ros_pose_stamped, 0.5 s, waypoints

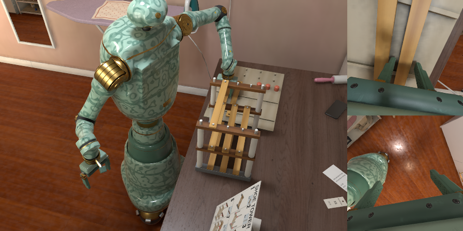R 139 -479 120, 0 0 -100, 0 -100 0, 110. L 266 396 38, 0 0 -100, -95 -30 0, 44. Base. Camera 942 -946 1305, -45 56 -70, 80 60 -3
right_pose: {position: {x: 0.1388, y: -0.4788, z: 0.1204}, orientation: {x: -1.000, y: 0.000, z: 0.000, w: 0.000}}
right_gripper: {position: 0.1100}
left_pose: {position: {x: 0.2663, y: 0.3963, z: 0.0380}, orientation: {x: -0.806, y: 0.592, z: 0.002, w: 0.000}}
left_gripper: {position: 0.0438}
base: {forward: 0.0000, left: 0.0000, turn_left: 0.000}

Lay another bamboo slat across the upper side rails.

right_pose: {position: {x: 0.1389, y: -0.4789, z: 0.1203}, orientation: {x: -1.000, y: 0.000, z: 0.000, w: 0.000}}
left_pose: {position: {x: 0.2664, y: 0.3963, z: 0.0277}, orientation: {x: -0.806, y: 0.592, z: 0.001, w: 0.001}}
base: {forward: 0.0000, left: 0.0001, turn_left: 0.000}
